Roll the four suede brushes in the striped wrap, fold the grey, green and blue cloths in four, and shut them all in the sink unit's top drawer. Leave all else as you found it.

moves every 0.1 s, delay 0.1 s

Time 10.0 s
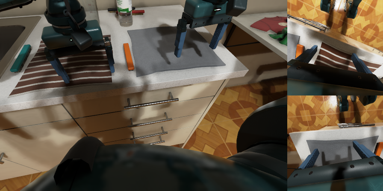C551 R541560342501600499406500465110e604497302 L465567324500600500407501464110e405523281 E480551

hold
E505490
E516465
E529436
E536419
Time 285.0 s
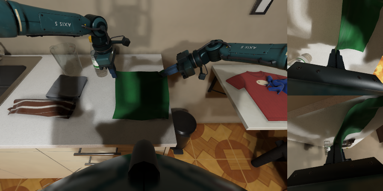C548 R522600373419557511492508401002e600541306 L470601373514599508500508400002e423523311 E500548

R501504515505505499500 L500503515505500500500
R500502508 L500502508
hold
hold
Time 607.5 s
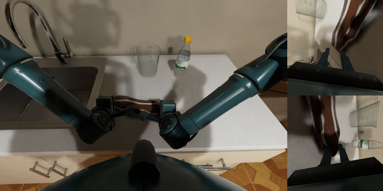C548 R522617339499558582500418558018e580540314 L471612341500557582501582443036e423525311 E500548

R500500500500500500495
R500499500
hold
R500500500
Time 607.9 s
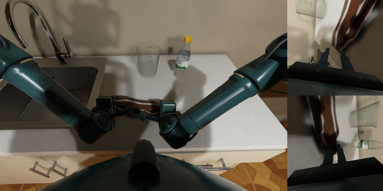C548 R522616339499558582500418558013e580539314 L471612341500557582501582443036e423525311 E500548

R500500500500500500496
hold
R500500500500500500497
hold
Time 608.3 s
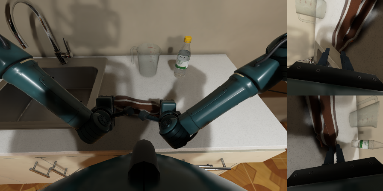C548 R522616339499558582500418558004e580539314 L471612341500557582501582443036e423525311 E500548

R500500500500500500505
hold
R500500500500500500497
R500499500500500500497 L500499499
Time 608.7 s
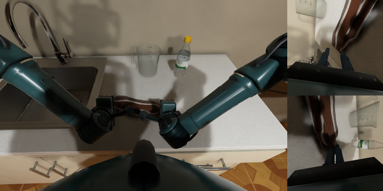C548 R522616339499558582500418558003e580539314 L471612341500557582501582443036e423525311 E500548

hold
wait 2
R500500500500500500504
hold
hold
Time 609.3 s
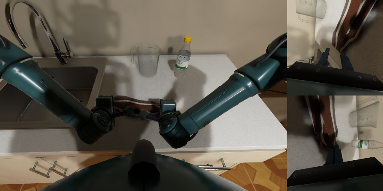C548 R522616339499558582500418558002e580539314 L471612341500557582501582443036e423525311 E500548

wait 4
R500498501
R500497502499500500500
R501495502
R501494502498500500500
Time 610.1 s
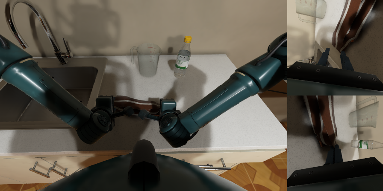C548 R523615340499558581500419558002e581538314 L471612341500557582501582443036e423525311 E500548

R501493503497500500500
R501492503
R501492503498500500500
R501493503497500500500e502489498
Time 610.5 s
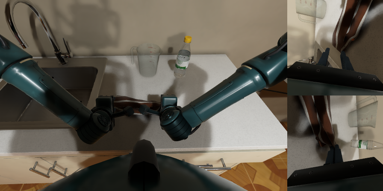C548 R523612341499561579500421561002e583534313 L471612341500557582501582443036e423525311 E500548

R501493503
R501494502498500500500
R501495502
R500496502499500500500
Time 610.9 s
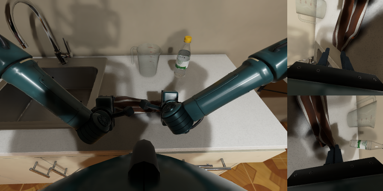C548 R523609342499564577500423564002e584530312 L471612341500557582501582443036e423525311 E500548

hold
hold
hold
hold
hold
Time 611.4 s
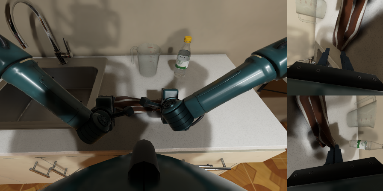C548 R523608342499564577500423564002e584530312 L471612341500557582501582443036e423525311 E500548

hold
hold
hold
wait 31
R500502499501500500500
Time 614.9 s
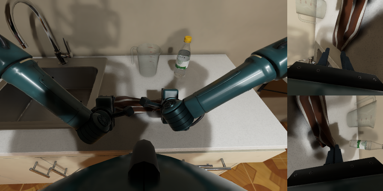C548 R523608342500564577500423564002e584530312 L471612341500557582501582443036e423525311 E500548

R500505497502500500500
R500508496503500500500
R499510496503500500500
R499510496503500500500
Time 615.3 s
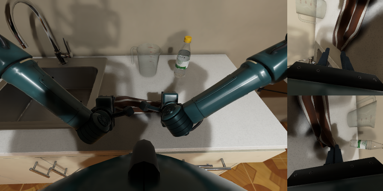C548 R523611341500561579500421561002e583534313 L471612341500557582501582443036e423525311 E500548

R499509495503500500500
R500507496503500500500
R500505497502500499510
R500502499501500500505
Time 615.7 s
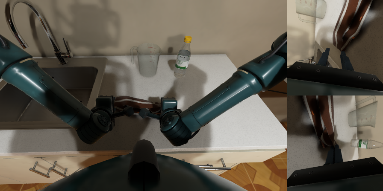C548 R523615339500558582500418558009e580538314 L471612341500557582501582443036e423525311 E500548

R500501500500500500504
hold
hold
hold
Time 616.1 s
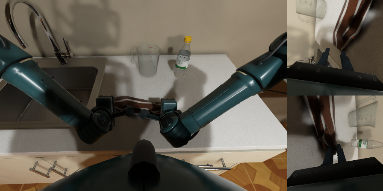C548 R523615339500558582500418558013e580538314 L471612341500557582501582443036e423525311 E500548

R500500499500500500503
hold
hold
R500499499
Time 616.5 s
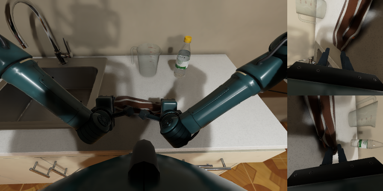C548 R523615339500558582500418558016e580538314 L471612341500557582501582443036e423525311 E500548

R500498498
R500498497
R500498496
R499498496
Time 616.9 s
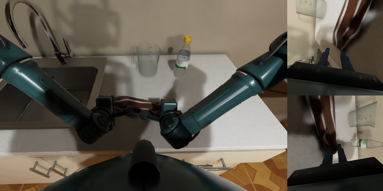C548 R523614337500558582500418558016e580538314 L471612341500557582501582443036e423525311 E500548

R499498497
hold
hold
hold
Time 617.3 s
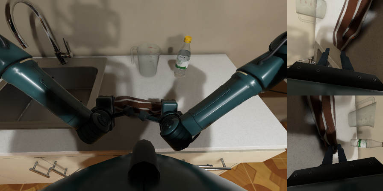C548 R523613337500558582500418558016e580538314 L471612341500557582501582443036e423525311 E500548

hold
hold
hold
hold
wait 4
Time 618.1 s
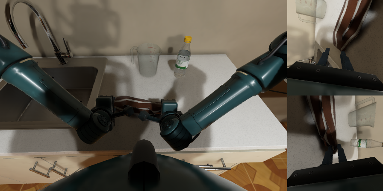C548 R523613337500558582500418558016e580538314 L471612341500557582501582443036e423525311 E500548

hold
hold
hold
hold
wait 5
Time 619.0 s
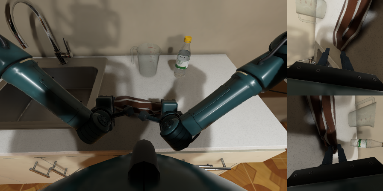C548 R523613337500558582500418558016e580538314 L471612341500557582501582443036e423525311 E500548

hold
hold
hold
hold
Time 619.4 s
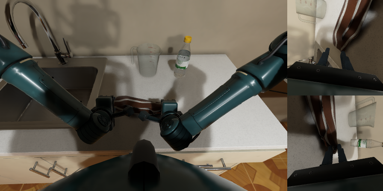C548 R523613337500558582500418558016e580538314 L471612341500557582501582443036e423525311 E500548

hold
hold
hold
hold
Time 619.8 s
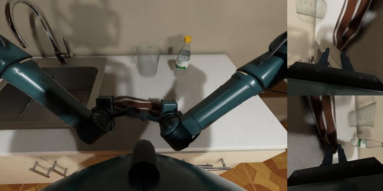C548 R523613337500558582500418558016e580538314 L471612341500557582501582443036e423525311 E500548

hold
hold
hold
hold
hold
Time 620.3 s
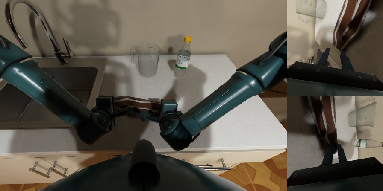C548 R523613337500558582500418558016e580538314 L471612341500557582501582443036e423525311 E500548

hold
hold
hold
hold
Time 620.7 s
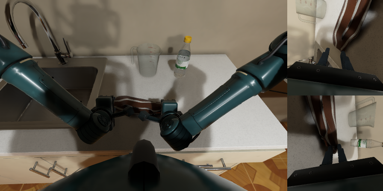C548 R523613337500558582500418558016e580538314 L471612341500557582501582443036e423525311 E500548

R501500497500500500503 L498500499499500501500
R501499493500500500506 L497499498e493501498
R501499491 L497497497498500500500e488503496
R500499490500500500503 L496497496e487501496
R500498491 L496497496498500500500e489500496
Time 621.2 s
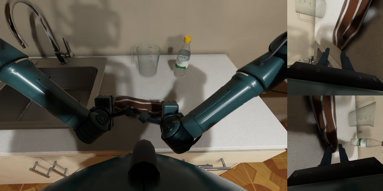C548 R523613334500558582500418558025e580538314 L469611340499559581500581441036e419525310 E500548

R501498492 L496496496497500500500e486501494
R502497495499501501500 L495495496496499499500e484498493
R502495498497502502504 L494495496495498498500e482497492
R504493499493503504500 L493495496493496496500e475502488
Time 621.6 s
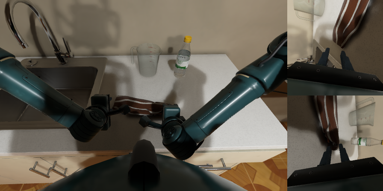C548 R524612331500559581501419559029e581538314 L468609338499563578502578437036e412525307 E500548

R507491499490505506500 L493494495492495494500e471504485
R508489498488507508500 L492494494490493493500e472503484
R507489498487508509500 L493494495490492492497e474504484
R505491498487508509500 L495495496490491492500e479508486
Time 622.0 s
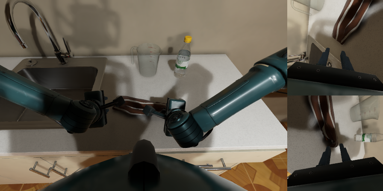C548 R527608330500571571514430570029e591532310 L464607336499573569515568428035e400527300 E500548

R503492499488509508500 L497496497491491492500e484509489
R501494500490510507500 L499497499492491493500e492504494
R500496501491510507500 L499497500492490493500
R499497503491511507500 L499497501492489493500
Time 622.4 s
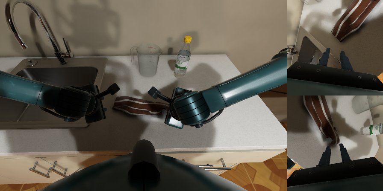C548 R528605330500582557533446578029e597530307 L463605335500582558533555423033e395529296 E500548

R498496505491512507500e503496498 L500497502493488493500
R498496506490513507500 L500498502492487492500
R498497507490513507500 L499498503492487492497
R497498508491514507500 L499498504493486493500
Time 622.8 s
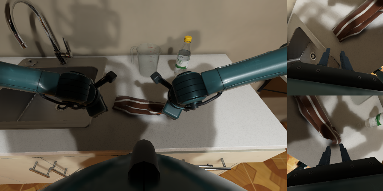C548 R527603332501590544552462576029e598529306 L463604335500588547553540425033e394528295 E500548

R497498508491514507500 L499499504493486494500
R497497509492514506500 L499499505492486494500
R497497509492515505500 L499499505492485494500
R497499509492515505500 L499499504493486494500
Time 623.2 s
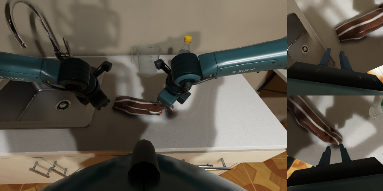C548 R526602336500595532571477567029e597530307 L462603338500593537572526436030e395529296 E500548

R497499509493514505500 L499499505494487495500e503498502
R497499508494514504500 L499500505493486496500
R497500507495514503500 L499500505493486497500
R496501507494514502500 L499500505493486497500
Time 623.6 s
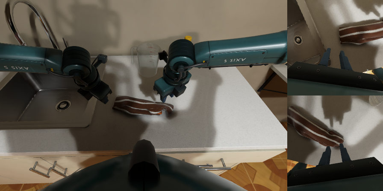C548 R524601340500598522586489551029e595532308 L462603340500596527586514451030e396529297 E500548

R495501507494514502500 L500500506493486497500
R494501507495515502500 L500500507493485498500
R494501507494516502500 L501500508493484498500
R494501506494516502500 L502500508493485499500
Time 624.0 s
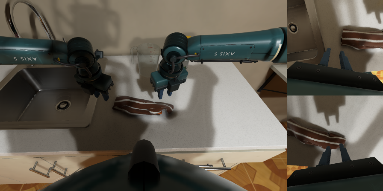C548 R522602342501599513595495531029e591534310 L462603342499599516595506470030e399530300 E500548

R493501506494514501500e488501505 L502500508493486499500
R494501506495513501500e490501504 L502500507493487498500
R494501505496512501500e492502503 L502500507494488498500
R495501504496510501500e492502503 L501500505495490499500
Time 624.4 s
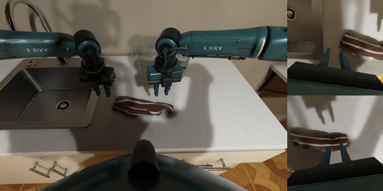C548 R519603345501600503600499507029e586535312 L463603346500600503600501493030e403531303 E500548

R496501503497507501500 L501500504496492500500
hold
R500500500500501500500
hold
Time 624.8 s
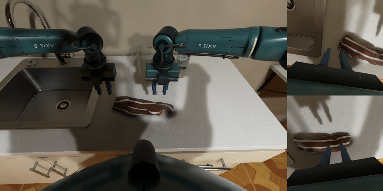C548 R518603346500600500600500500029e584535313 L463603347500600500600500500030e405531304 E500548

R500500500500500500500
R501501500
R504502497504500500500
R507502493508500500503
R510502490511500500500
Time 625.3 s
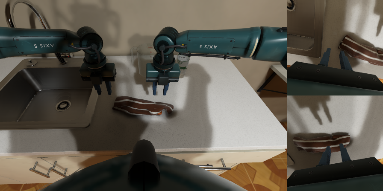C548 R519604345500600504600500500029e588535311 L463603347500600500600500500030e405531304 E500548

R512503488513500500500
R513505487515500500500
R513505487516500500500
R512505488515500499500
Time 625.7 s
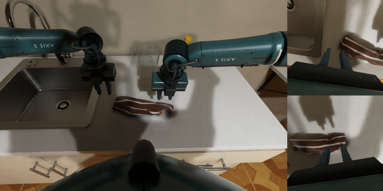C548 R525605339500596529600500500032e597534307 L463603347500600500600500500030e405531304 E500548

R510505489515500499503
R508507491515500500500
R507510493515500500500e504507498
R507512495515500499500
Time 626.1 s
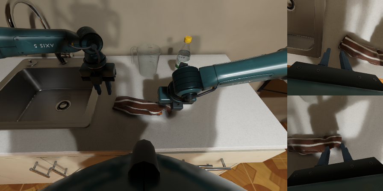C548 R529608335500588548600500500035e600536306 L463603347500600500600500500030e405531304 E500548

R506513495515500499500
R505514496515500500500
R504514496515500500500
R503512496512500500500e495514503
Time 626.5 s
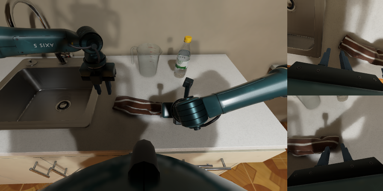C548 R531613333500575566600500500035e600544306 L463603347500600500600500500030e405531304 E500548

R502509497509500500500e493507504 L500500500
hold
R501501500
hold
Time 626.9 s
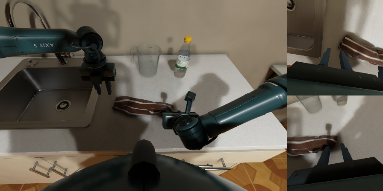C548 R532616332500567574600500500035e598546307 L463603347500600500600500500030e405531304 E500548

hold
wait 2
R499502501501500500503
R498504502501500500504
R498505502e495499503
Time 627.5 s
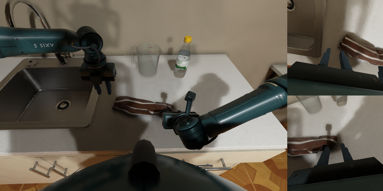C548 R532617333500567575600500500039e597547307 L463603347499600500600501500030e405531304 E500548

R498505503e493496504
R498505504
R498505504
R499504505
